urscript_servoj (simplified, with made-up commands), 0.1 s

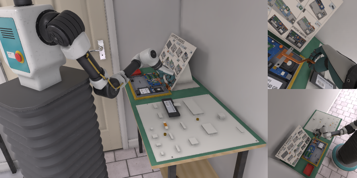R joints 23 1 80 -26 -75 45, 548 -303 77, 0 -1 -100, 71 -70 1, 9, tips 15 35 124, 24 60 125, 6 60 125, -10 43 56, -22 42 51. Torso joints 436. Base. Camera -481 -793 642, 73 51 -46, 55 -83 -7
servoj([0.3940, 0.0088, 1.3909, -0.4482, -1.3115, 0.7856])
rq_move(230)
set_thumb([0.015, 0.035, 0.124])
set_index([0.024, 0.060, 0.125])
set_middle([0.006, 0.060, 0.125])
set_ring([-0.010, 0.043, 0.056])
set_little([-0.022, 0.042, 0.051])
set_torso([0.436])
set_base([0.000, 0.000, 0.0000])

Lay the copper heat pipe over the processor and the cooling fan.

servoj([0.3911, 0.0274, 1.3917, -0.4254, -1.3088, 0.7853])
rq_move(255)
set_thumb([0.016, 0.048, 0.120])
set_index([0.023, 0.053, 0.122])
set_middle([0.006, 0.053, 0.122])
set_ring([-0.011, 0.043, 0.056])
set_base([0.010, 0.030, -0.0220])
